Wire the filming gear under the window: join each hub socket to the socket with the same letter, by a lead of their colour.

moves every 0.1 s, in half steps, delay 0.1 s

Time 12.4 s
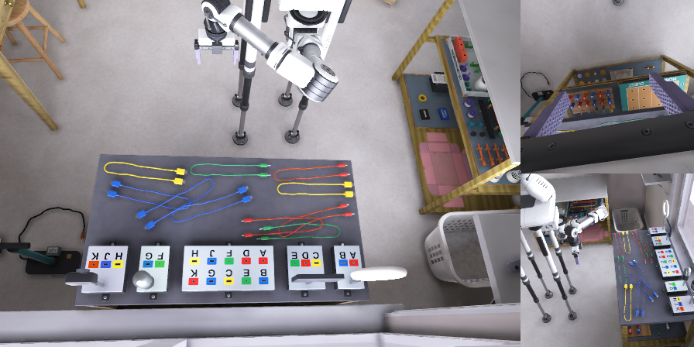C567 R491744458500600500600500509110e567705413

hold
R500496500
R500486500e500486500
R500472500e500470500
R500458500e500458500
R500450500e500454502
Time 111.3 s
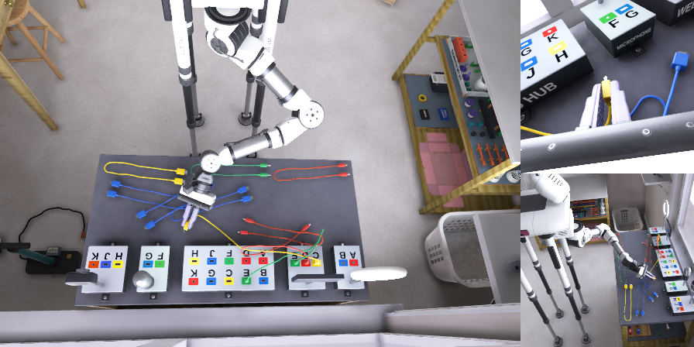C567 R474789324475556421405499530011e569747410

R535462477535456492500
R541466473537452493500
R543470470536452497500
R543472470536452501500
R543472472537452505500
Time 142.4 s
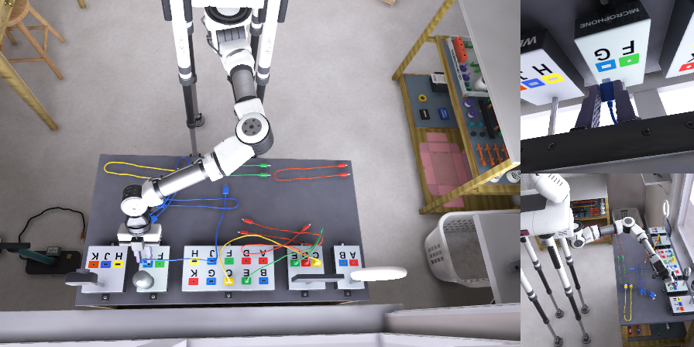C567 R444779295501585447600500501019e521706366

R502508500
hold
hold
hold
R504508499
R506514501
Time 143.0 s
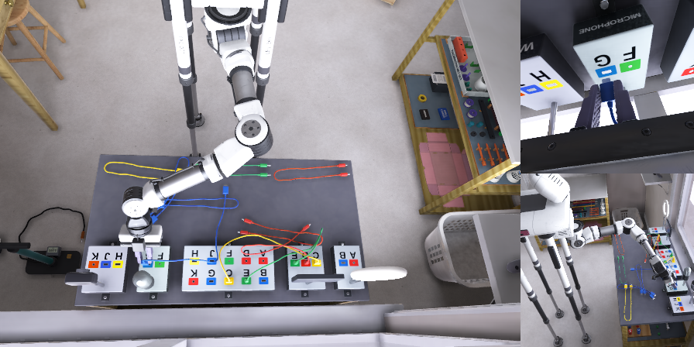C567 R445780294501585447600500502019e521707366

R504514501
R500512500
R500514500
R500518500
R500522500
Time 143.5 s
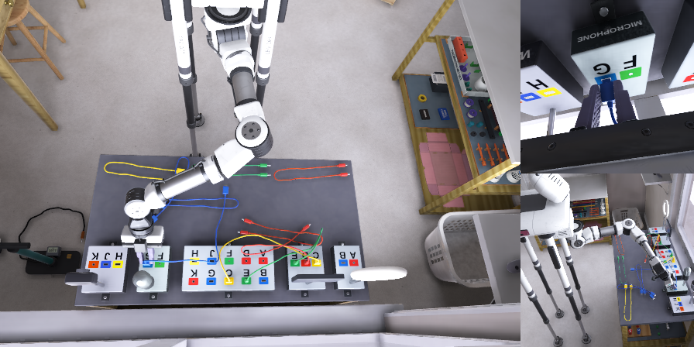C567 R445784295501585447600500502019e521709367

R500528500500500500500
R500536500
R500538500
R502536500
R502534500
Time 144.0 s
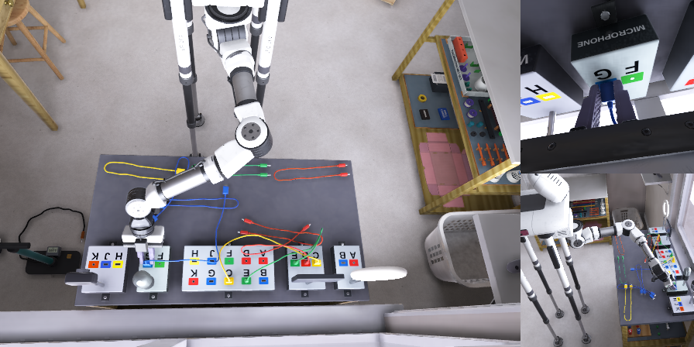C567 R445785295501583444600501502019e521711367

R502520500
R502508500
R502502500
R500498500
hold
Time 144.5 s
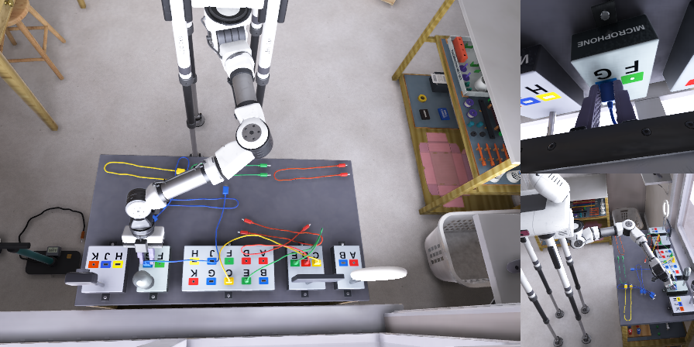C567 R445785295500584446600501501019e522711367

hold
R502498500500500500510
R502498500500500500507
hold
hold
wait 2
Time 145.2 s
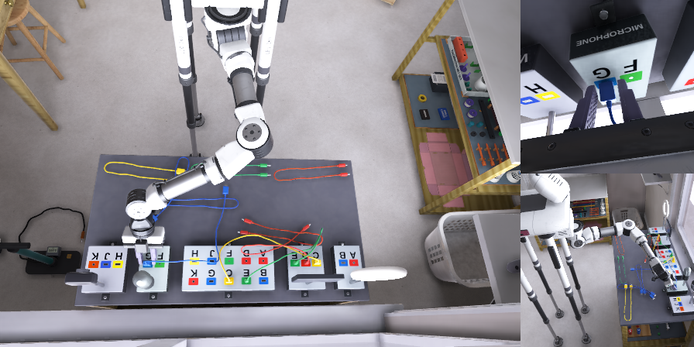C567 R445785295500584447600501502026e522711367

R498496502
R499488506
R502472514504500499500
R507452523512500498500
R521440538524500499500
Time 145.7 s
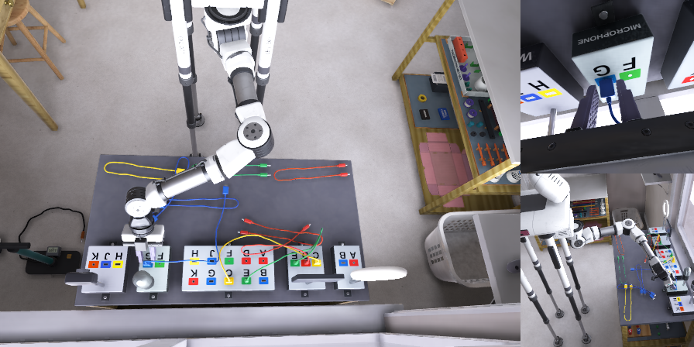C567 R445780297501586448600500501026e524707367

R539440552536500499500e538458513
R557454565546502500500e544464517
R574472575554502499500
R583492582556502499510
R587506584556502499500
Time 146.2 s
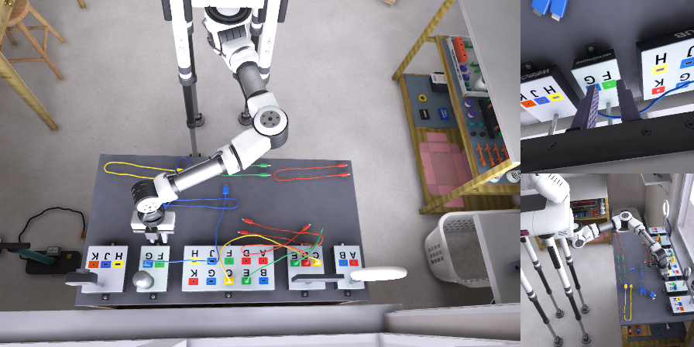C567 R459768313501599484600499500026e536701372

R589516584556502499500e547518522
R591524581556500499500
R589530582556500499500
R587534580556502499500
R586540576556502499500e522536513
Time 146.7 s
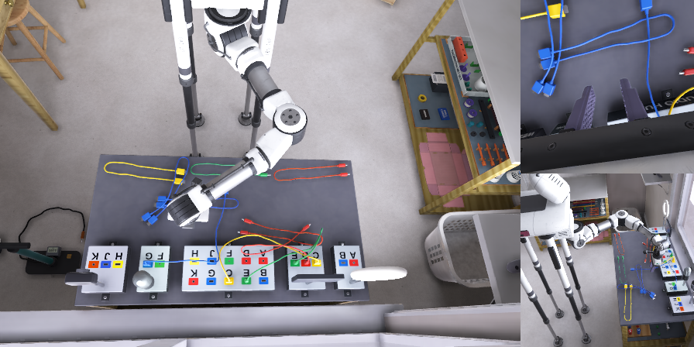C567 R483774335501594533600499498036e548709378

R584546572556502497500e513514510
R573550563552502497500e496500497
R557552551544502498500e487510492
R536542532530500498500e487514494
R518530518516500500500e487510492
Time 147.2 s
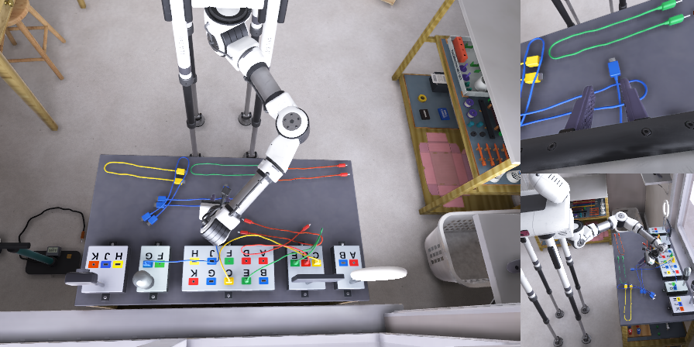C567 R501786351503570571600500496036e548713378

R509518507e491502493
hold
R500502500
hold
R500500500
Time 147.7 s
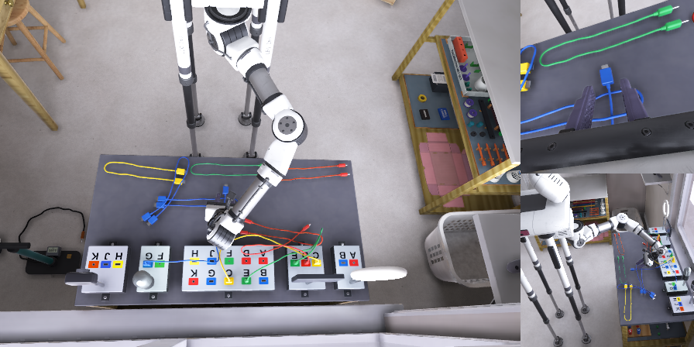C567 R503789352503567574600500496036e547713377

R501502504502500500496
R500504512
R499512522
R500518532
R500522534500498500500
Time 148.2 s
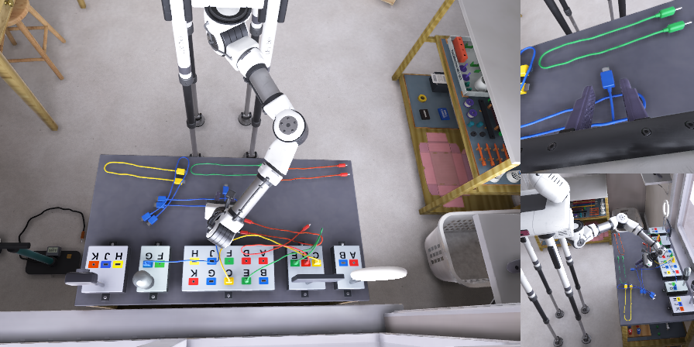C567 R503791356503566575600500496032e549714379

R499524526
R500522516
R499516508
R501510504
hold
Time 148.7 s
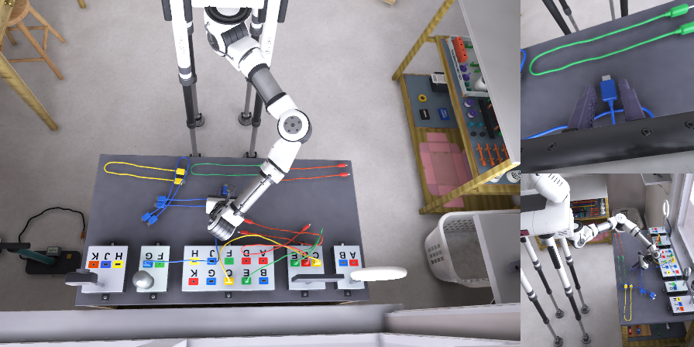C567 R503796361502566575600500497032e551717380

hold
hold
R500500500500500500468
hold
hold
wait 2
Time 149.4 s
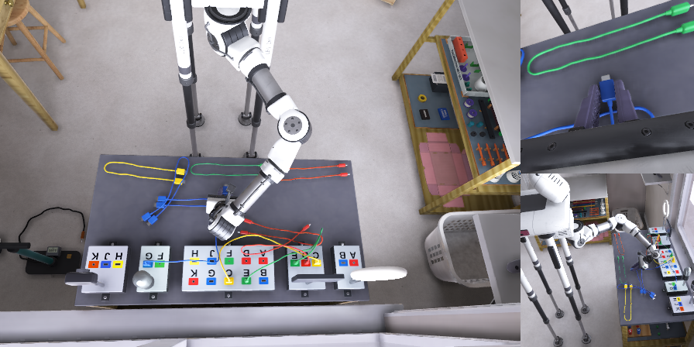C567 R503797361502566575600500497019e551717380

hold
R500496500498500500500
R502488500
R507472493492500499500
R512452480480500501500
R515438462466498500500
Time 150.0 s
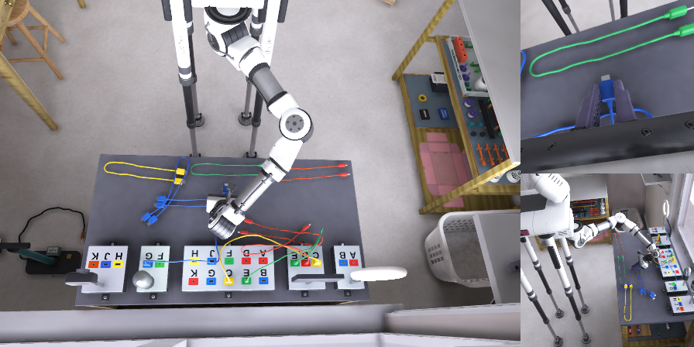C567 R504792360503570571600499497019e555711382

R517430441456498500500e534418530
R512430422448498501500e526420527
R504434407444500501500e517432524
R497442398444498501500e508446517
R490448392443498499500e502454512
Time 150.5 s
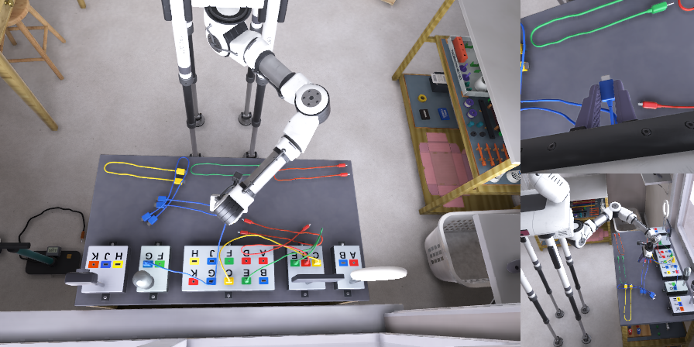C567 R506775341502594534600499498019e560693389

R486454387443498499500e497464506
R483460383442500501500e494476501
R479468382442500501500e492486497
R477478380441498499500e487494490
R473496380441498499500e484508484
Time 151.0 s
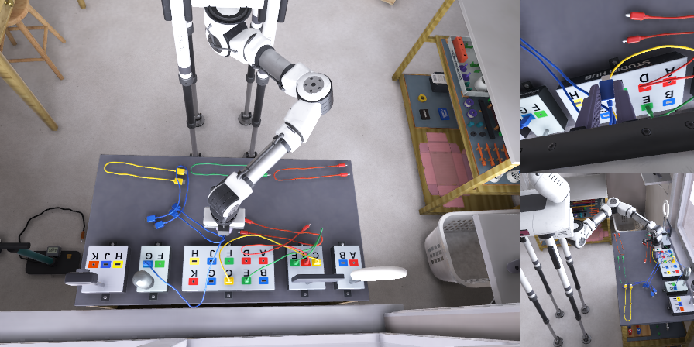C567 R502764310501598482600499500019e558687388

R472516387442498501500e481522478
R474536403446498501500e483536478
R476552422452500500500e485548478
R481558448464500501500e490556481
R489556473478500501500e495550489
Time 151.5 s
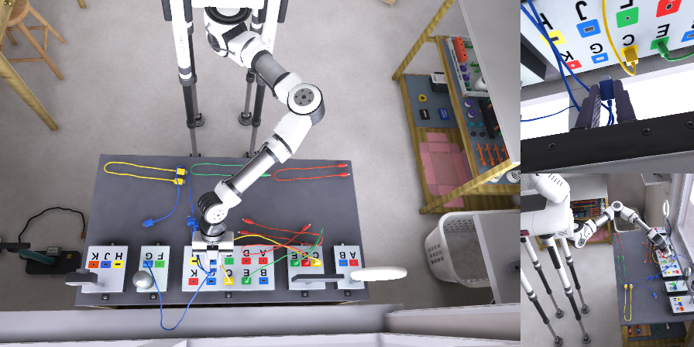C567 R495771284502579439600500502019e553697382

R497546488
R499530496
R500516500
R500508502500500500500
hold
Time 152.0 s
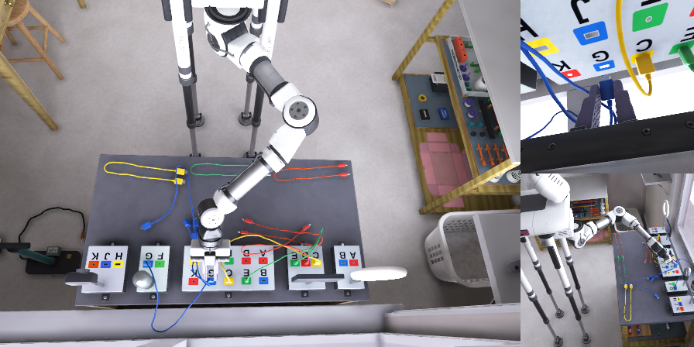C567 R494779282501575434600500502019e553703381

hold
hold
hold
hold
hold
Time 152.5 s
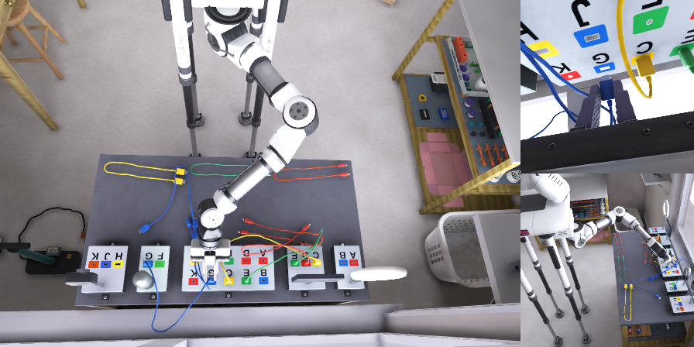C567 R495779282501575434600500502019e553703381

hold
hold
hold
hold
hold
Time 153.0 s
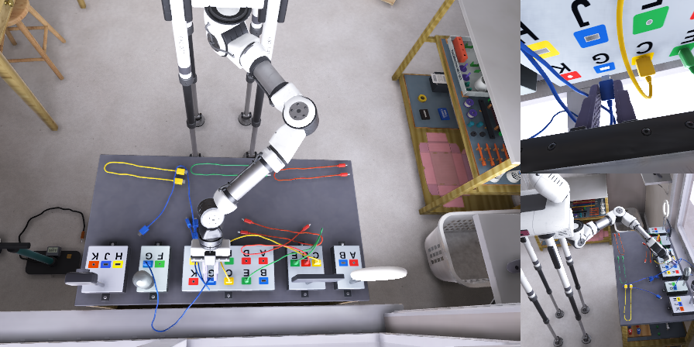C567 R495779282501575434600500502019e553703381

hold
R502506500
R502514500
R502516500
R500514498
R500514500
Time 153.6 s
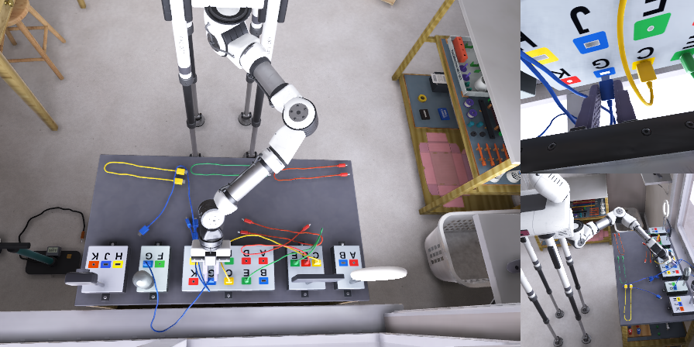C567 R495782282501575434600500502019e553705381

R500516500
R500522500
R500528500500500500500
R500536500
R500542500
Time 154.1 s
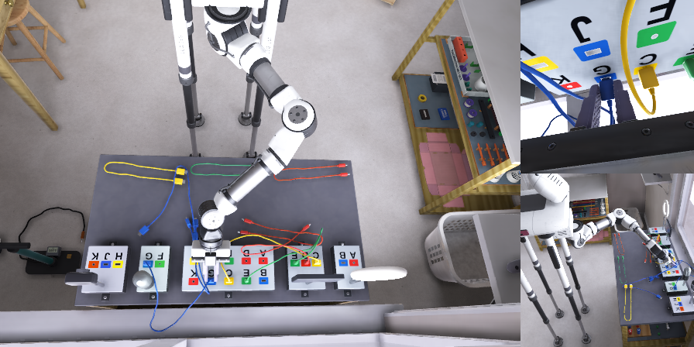C567 R495784282502573432600500502019e553708381

R500540500
R500532500
R500520500
R500506500
R500500500
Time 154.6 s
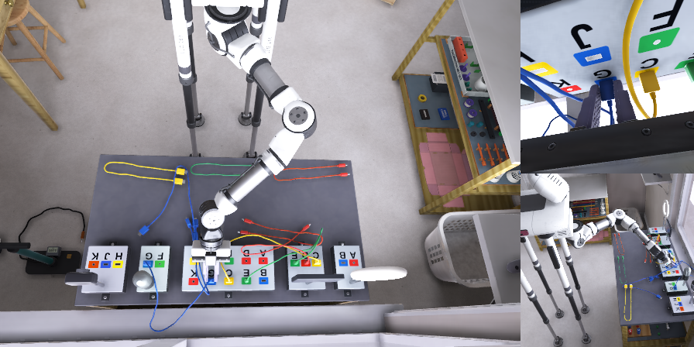C567 R495785282501573432600500502019e553708381

R500498500
hold
hold
R500496502500500498510
R500496502500500498507
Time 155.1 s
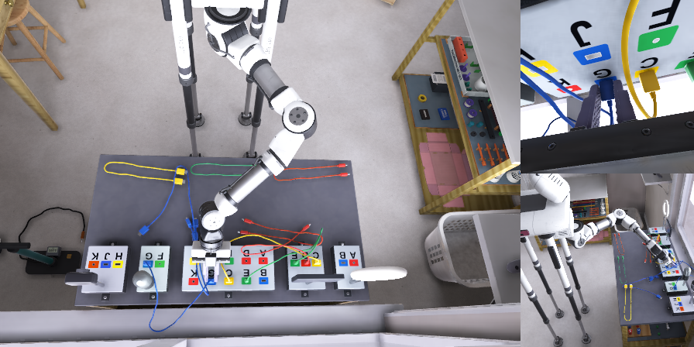C567 R495785282501574433600500502019e553708381

hold
hold
hold
R500502500
hold
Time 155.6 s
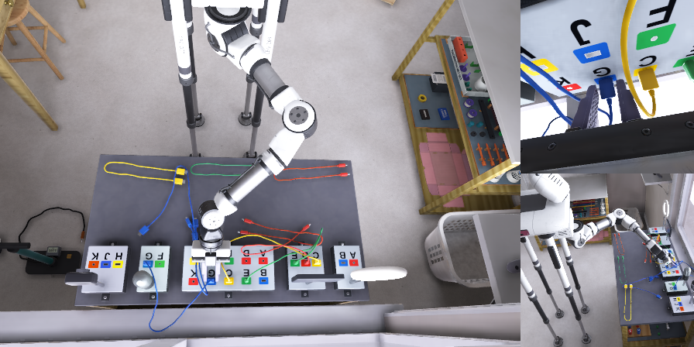C567 R495784282502574433600500502026e553708381

R499496504
R499486508
R498470518
R498452529
R494438545504500499500e521450520
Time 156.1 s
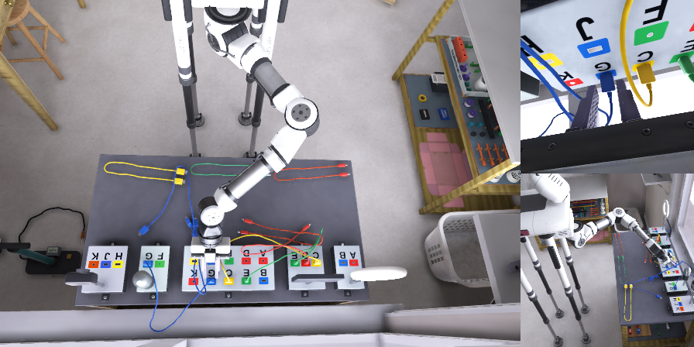C567 R494778286502574433600500502026e556704383

R487434558510502499500e517436520
R477442573522508497500e508428519
R469458587534514496506e500434514
R460478596544516494500e491448505
R454496601552518493500e481470492
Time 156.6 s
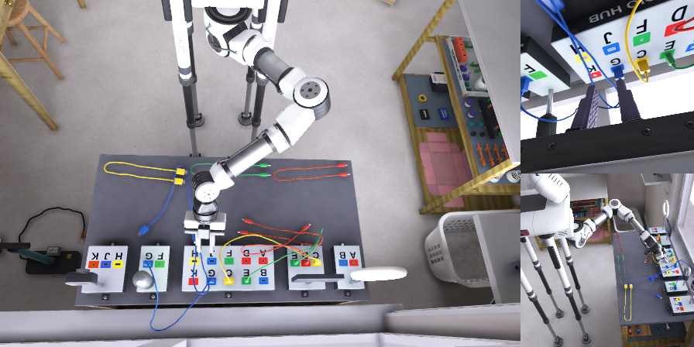C567 R488765306499588452600497493026e557687387

R452520601556520493500e475496481
R455540594556522493500e470516472
R465552575550518496500e468530468
R475556556540514497500
R486546532526510497500
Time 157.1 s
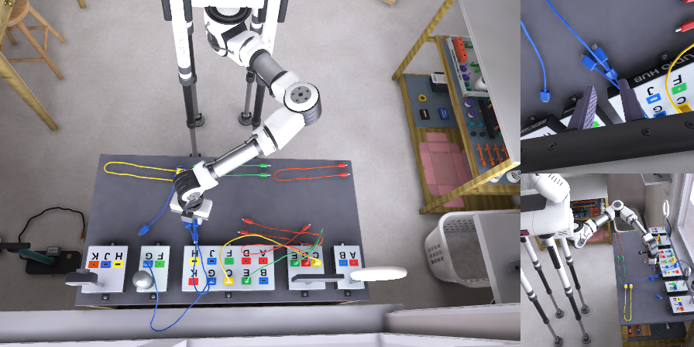C567 R478775328500600494597499475032e550692381

R494530515514506498500
R497514504
hold
R500500500
hold
R500500500500498500495
R496506502506488501500
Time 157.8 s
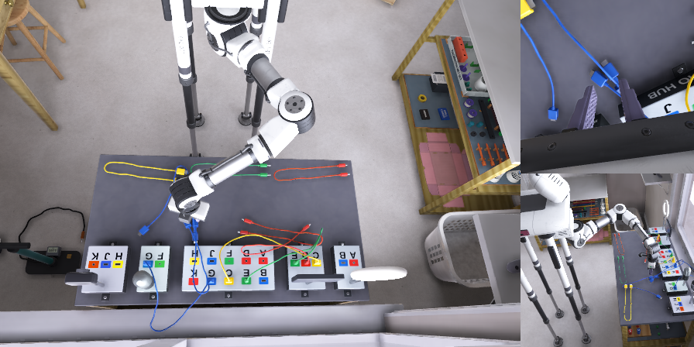C567 R477779330500600501596500473032e548695379

R493512505514476502500
R489516507523464503500
R485520508529454504500e480528484
R483522510531450504500e480528486
R481522510531450504500
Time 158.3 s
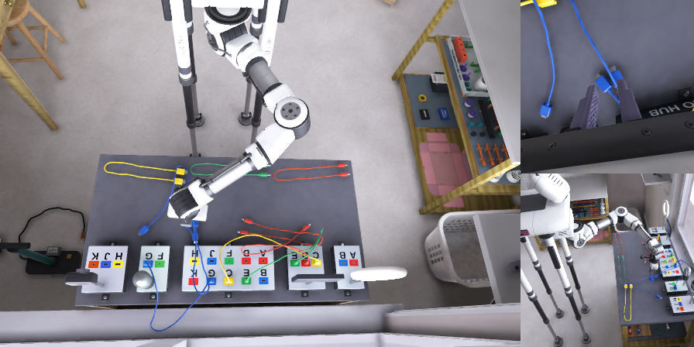C567 R474783332495598518600505503027e544701376

R481520510531450506500
R479518509531450506500
R481522508529454504500
R485524506527458505500e496534499
R490526503517472504500e496524499
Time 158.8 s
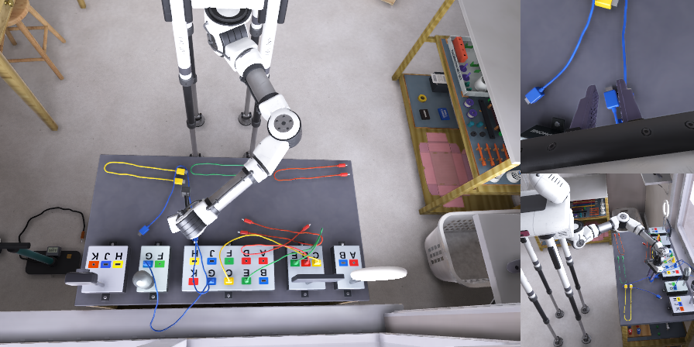C567 R469788334477589539588502548027e542712374

R498530500
R500532498500498500500
R502532498
R500522498
hold
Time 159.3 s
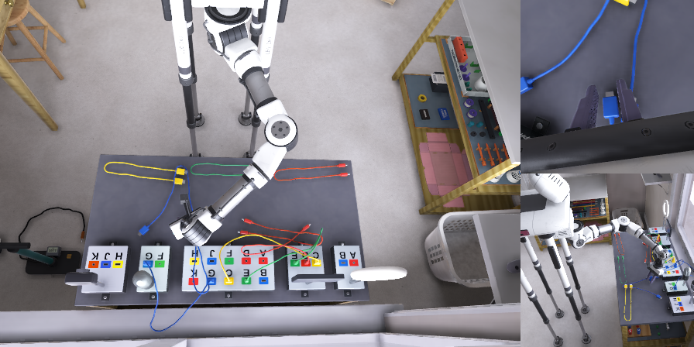C567 R468796334473587541583500555027e541717374

R495500493
R490498485
R492498481
R496494480
R502492484
